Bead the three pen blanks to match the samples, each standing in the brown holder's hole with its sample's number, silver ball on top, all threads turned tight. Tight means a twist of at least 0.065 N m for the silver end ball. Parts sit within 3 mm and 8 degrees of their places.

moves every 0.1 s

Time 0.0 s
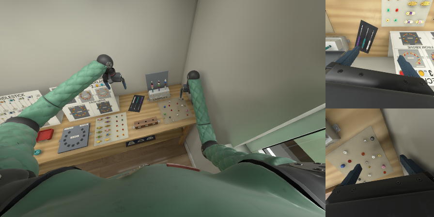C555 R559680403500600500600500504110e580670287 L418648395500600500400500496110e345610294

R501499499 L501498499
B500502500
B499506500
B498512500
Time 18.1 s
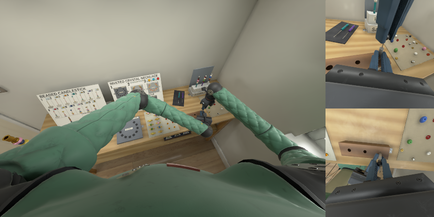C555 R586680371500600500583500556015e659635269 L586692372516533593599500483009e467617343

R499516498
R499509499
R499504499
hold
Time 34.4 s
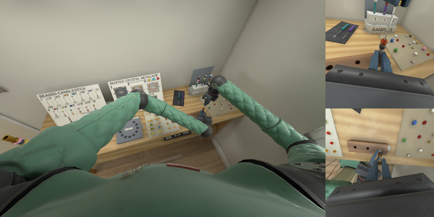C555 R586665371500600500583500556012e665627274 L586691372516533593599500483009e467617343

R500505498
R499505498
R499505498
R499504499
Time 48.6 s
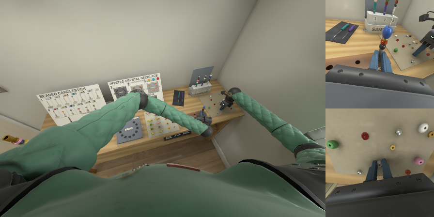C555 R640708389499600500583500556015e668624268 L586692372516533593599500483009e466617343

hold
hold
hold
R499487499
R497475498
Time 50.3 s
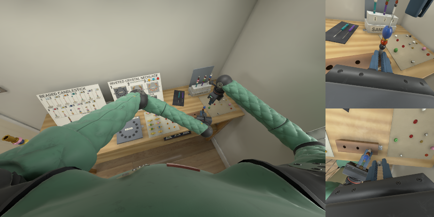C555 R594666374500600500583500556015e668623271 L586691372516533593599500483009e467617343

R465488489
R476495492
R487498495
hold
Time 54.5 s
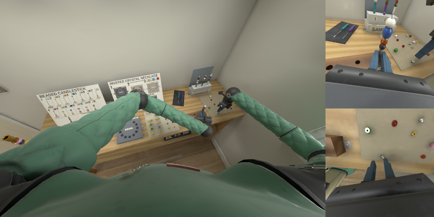C555 R627696376500600499583501556023e673620261 L586691372516533593599500483009e466617343

R508513500
R502504499
hold
R499498499
hold
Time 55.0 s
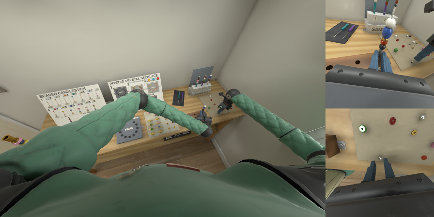C555 R628699376500600500583500556023e673621260 L586691372516533593599500483009e466617343

hold
R499500499
R499506499
R500512499
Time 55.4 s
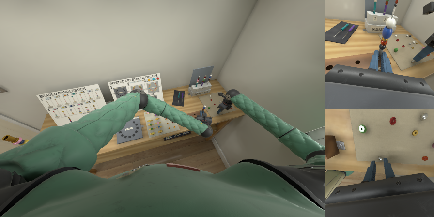C555 R628701376500600500583500556023e673621260 L586691372516533593599500483009e466617343

R500516499
R500516500
R499512499
R499507499
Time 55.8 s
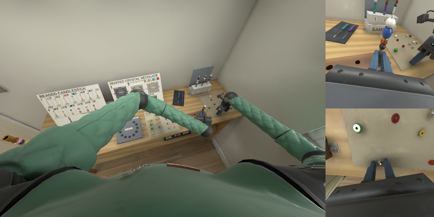C555 R628707376500600500583500556023e671624260 L586691372516533593599500483009e466617343

hold
hold
R499498499500500500487
hold
hold
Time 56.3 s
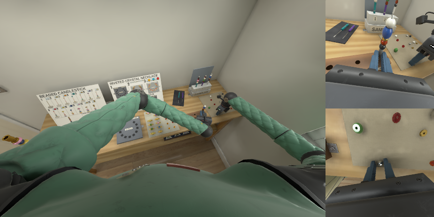C555 R628708376500600500583500556014e670624261 L586691372516533593599500483009e466617343

hold
hold
hold
R500498499501500500496
hold
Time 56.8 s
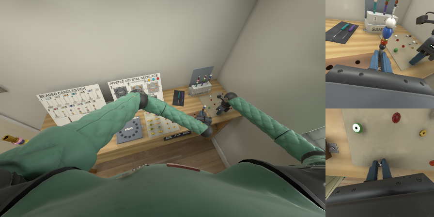C555 R628708376500600500583500556013e671624260 L586691372516533593599500483009e466617343

hold
hold
R498487499
R496475499
R489462498
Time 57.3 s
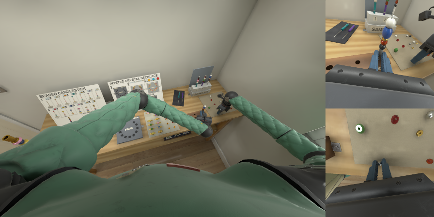C555 R628703376500600501583500556013e672622260 L586691372516533593599500483009e466617343

R480458497
R470456496
R463459495
R459459495
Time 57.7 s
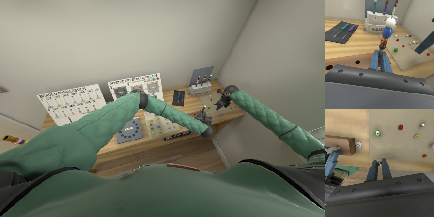C555 R617686375500600501583499556013e673620262 L586691372516533593599500483009e466617343

R460461495499500500500
R458459495
R459462494
R457467494
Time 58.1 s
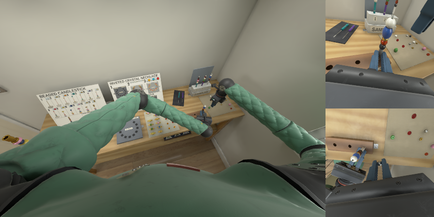C555 R601671373500600500583500556013e670622268 L586691372516533593599500483009e466617343

R458476494
R466486495
R477494496
R488497497
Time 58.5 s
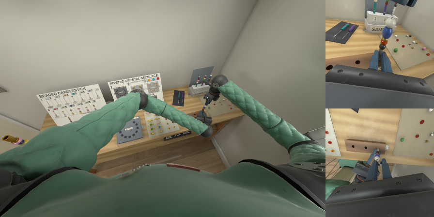C555 R588665371500600500583500556013e665626274 L586691372516533593599500483009e467617343

R494498498
hold
hold
hold
R499500499
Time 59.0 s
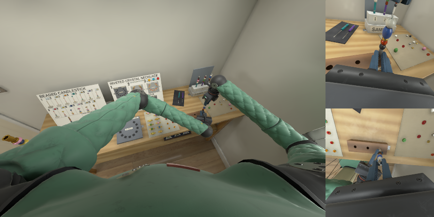C555 R586665371500600500583500556013e664627274 L586691372516533593599500483009e467617343

R499502499
R500504498
R500504498
R500504498
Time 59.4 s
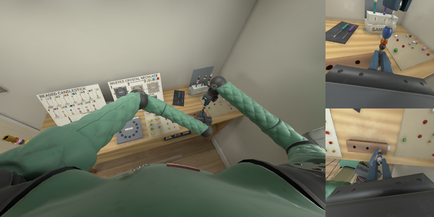C555 R586666371500600500583500556013e665627274 L586691372516533593599500483009e467617343

R499504498
R499503498
R499502499
R499502499
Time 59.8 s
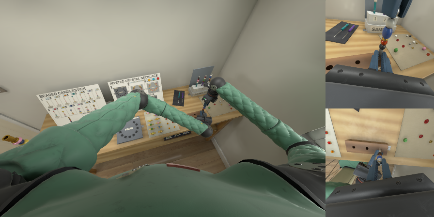C555 R586668371500600500583500556013e664628273 L586691372516533593599500483009e467617343

R499501499
R499498499 L499498499500500500500
hold
hold
hold
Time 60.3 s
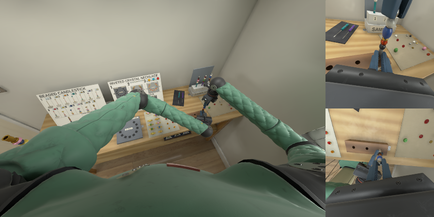C555 R586668371500600500583500556013e664627273 L586691372516534593599500483009e466616343

hold
hold
R499499499500508500500
R499499499500518500500
R498499499500533500500
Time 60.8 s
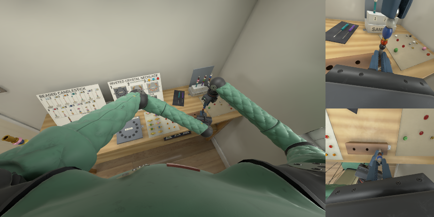C555 R586668371500600500588500547013e663629272 L586691372516534593599500483009e466616343

R499499499500546500500
R498499499500553500500
R499499499500555500500
R499499499500556500500
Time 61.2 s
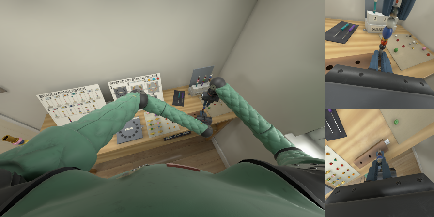C555 R586668371500600500598500480013e655639269 L586691372516534593599500483009e466616343

R499499499500556499500e464536491
R499499499500554499500
R498499499500554500500
R498499499500554500500
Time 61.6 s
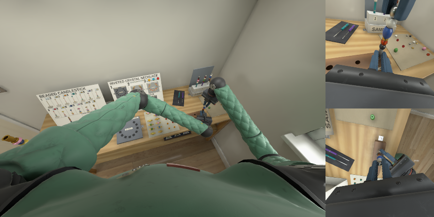C555 R586668371500600500555500417013e640653264 L586691372516534593599500483009e467616343

R499499499500555500500e466523497
R499499499500555499500e484510500
R499499499500555499500e497501503
R499499499500556500500e500500504
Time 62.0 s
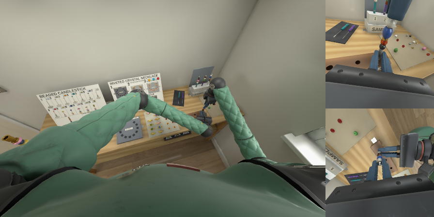C555 R586668371500600500481500402013e632660263 L587692372516534593599500483009e467617343

R499499499500550500510e501499503
R499499499500526500508e506495504
R499499499500496500500
R499498499501470500500
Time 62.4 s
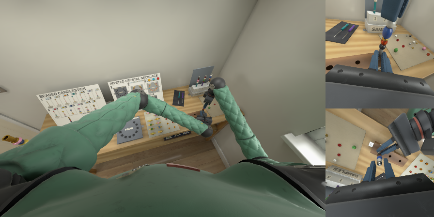C555 R586669371500600500446500416022e634658263 L586691372516534593599500483009e467616343

R499497499501454500500
R500498499500447500500e541465513
R500498498500445500500
R499498499500445500500
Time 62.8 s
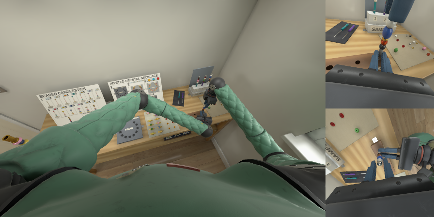C555 R586669371500600500512500401021e650645267 L586692372516534593599500483009e467616343

R498498498500445500500
R498498499500446500500
R499498499500445501500
R499498499500445501500
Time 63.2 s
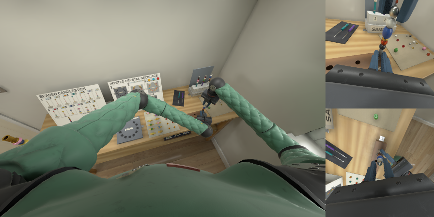C555 R586669371500600500578500437021e661633271 L586692372516534593599500483009e467616343

R500498499500445500500
R499498499500446500500
R499498499500445500500
R499498498500445500500
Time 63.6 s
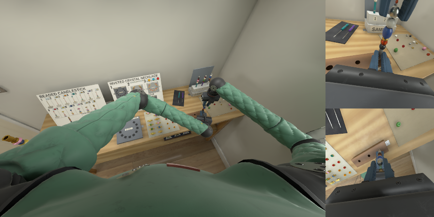C555 R586669371500600500600500499021e667622275 L586692372516534593599500483009e466616343

R499498499500445500500
R499498499500445500500
R499498499500447500500
R499498499500446500500
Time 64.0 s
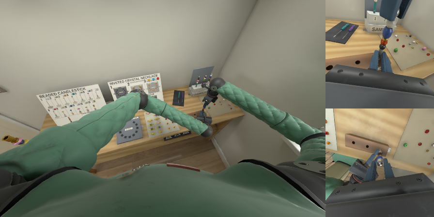C555 R586669371500600500565500576021e672614278 L586692372516534593599500483009e466616343

R499498499500446500500
R499498499500446500500
R499498498500445500500
R498498499500446500500
